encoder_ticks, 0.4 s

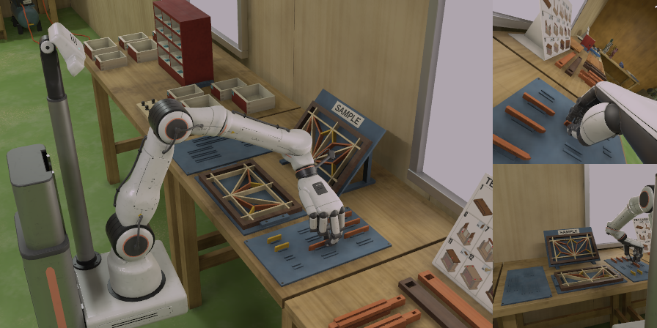R joints -2 18 101 -71 79 87, 622 -137 24, 1 -11 -99, 10 -99 11, 0, tips 22 56 176, 34 77 178, 10 78 178, -14 58 86, -30 58 77. Torso joints 329. Base. Camera -160 -1535 1233, 30 80 -51, 93 -36 -2
2021,2254,3200,1242,2948,3032,0,22,56,176,34,77,178,10,78,178,-14,58,86,-30,58,77,329,0,0,2048

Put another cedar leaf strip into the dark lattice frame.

2001,2227,3182,1243,3007,2998,0,24,85,164,30,61,171,8,62,169,-14,59,81,-30,59,74,329,0,0,2048
